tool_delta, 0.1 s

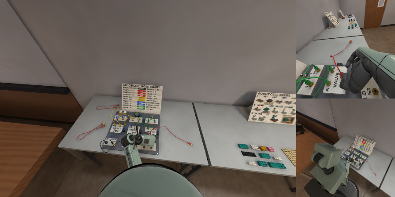R 24 814 408, 12 75 65, 95 12 -30, 12, tips 21 34 129, 23 77 130, 8 53 81, -13 50 72. Base. Head 3 44. Camera 889, 0 70 72, 100 0 0

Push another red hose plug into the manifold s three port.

R516524479500491488501t501500500i500501501m500500507r500499506 B500500500
